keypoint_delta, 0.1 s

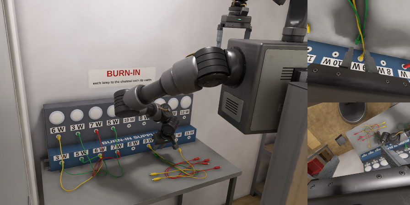R 331 78 1015, 0 100 0, -97 0 -23, 110. L 58 647 1158, -23 86 45, -90 -1 -44, 28. Base. Camera 712, 2 32 95, 100 -5 0

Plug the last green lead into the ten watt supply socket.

R500500501 L510514494501500500501500500 B500500500
